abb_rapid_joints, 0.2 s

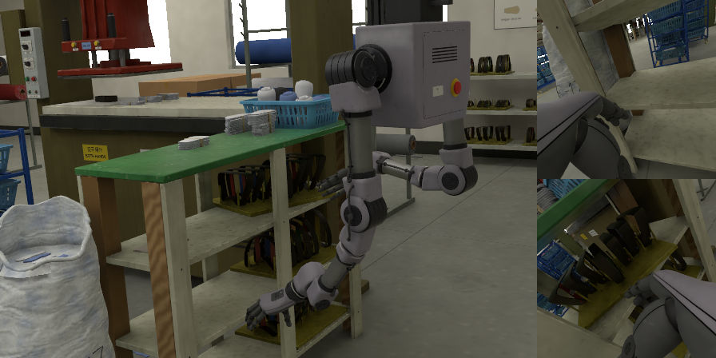R joints -11 2 111 18 -38 72, 508 -219 763, 57 73 -36, 69 -67 -26, 96, tips 15 -13 123, 26 106 124, 5 106 126, -16 106 122, -40 102 103. L joints -8 -1 45 -119 -22 161, 378 214 450, 35 -13 -93, -71 -68 -17, 96, tips 15 12 123, 26 -105 124, 5 -106 125, -16 -106 122, -40 -102 103. Torso joints 361. Base. Camera -931 1529 1270, 68 -70 -20, -72 -69 -6
T_ROB_R: MoveAbsJ [-11.0,2.3,111.2,18.0,-38.3,71.9], vmax, fine, tool0;
T_ROB_R: g_MoveTo 96.0;
T_ROB_R: Set_thumb [14.8,-12.7,122.8];
T_ROB_R: Set_index [25.9,105.6,124.0];
T_ROB_R: Set_middle [5.0,105.9,125.7];
T_ROB_R: Set_ring [-16.1,106.3,121.9];
T_ROB_R: Set_little [-39.8,102.2,103.1];
T_ROB_L: MoveAbsJ [-8.1,-1.5,45.3,-119.4,-21.9,160.9], vmax, fine, tool0;
T_ROB_L: g_MoveTo 96.0;
T_ROB_L: Set_thumb [15.0,12.0,123.1];
T_ROB_L: Set_index [25.9,-105.4,124.4];
T_ROB_L: Set_middle [5.0,-106.2,125.3];
T_ROB_L: Set_ring [-16.1,-106.4,121.7];
T_ROB_L: Set_little [-39.7,-102.0,103.2];
Set_torso [361.5];
Set_base [0.0,0.0,0.0];

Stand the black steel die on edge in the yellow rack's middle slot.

Stop;
